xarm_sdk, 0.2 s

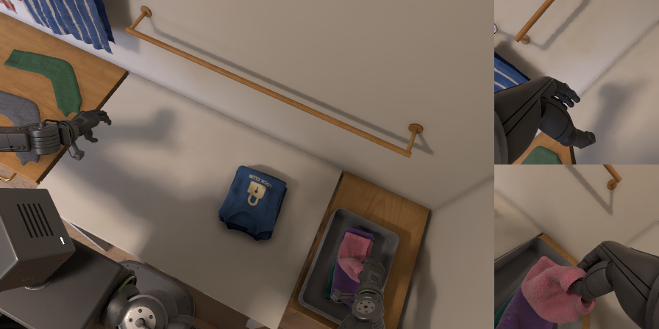R 440 -635 950, 33 0 -94, 94 0 33, 4, tips 8 35 102, 14 50 105, 4 53 106, -11 48 103, -23 47 92. L 450 238 982, 26 -2 -97, -96 8 -26, 53, tips 13 -7 105, 18 -72 106, 3 -72 105, -11 -72 102, -22 -72 93. Base. Camera 94 -347 1999, 41 12 -90, 44 -90 8
right.set_servo_cartesian([439.6, -635.0, 950.0, 160.7, 0.0, 89.8])
right.set_gripper_position(41)
right.move_thumb(7.9, 35.1, 102.4)
right.move_index(13.9, 49.9, 105.0)
right.move_middle(3.5, 53.1, 105.8)
right.move_ring(-10.7, 48.0, 103.4)
right.move_little(-23.4, 46.8, 91.9)
left.set_servo_cartesian([450.3, 238.4, 981.9, -165.0, -0.1, -94.8])
left.set_gripper_position(556)
left.move_thumb(12.7, -6.6, 104.6)
left.move_index(17.9, -71.6, 105.6)
left.move_middle(3.0, -72.2, 105.5)
left.move_ring(-10.6, -71.9, 101.8)
left.move_little(-22.3, -71.6, 92.6)
base.move(0.0, 0.0, 0.0)

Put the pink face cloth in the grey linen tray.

right.set_servo_cartesian([423.3, -635.0, 934.7, 162.7, 0.1, 89.8])
right.set_gripper_position(0)
right.move_thumb(16.0, 61.3, 88.3)
right.move_index(16.9, 33.1, 98.4)
right.move_middle(3.5, 43.3, 101.6)
right.move_ring(-10.9, 45.2, 102.2)
right.move_little(-23.3, 47.3, 91.9)
left.set_servo_cartesian([450.3, 238.6, 981.8, -164.9, -0.2, -94.8])
left.set_gripper_position(561)
left.move_thumb(12.8, -6.9, 104.6)
left.move_index(17.8, -71.5, 105.6)
left.move_middle(3.0, -72.4, 105.5)
left.move_ring(-10.5, -71.5, 101.8)
left.move_little(-23.0, -74.6, 91.4)
base.move(0.0, -0.1, 0.0)
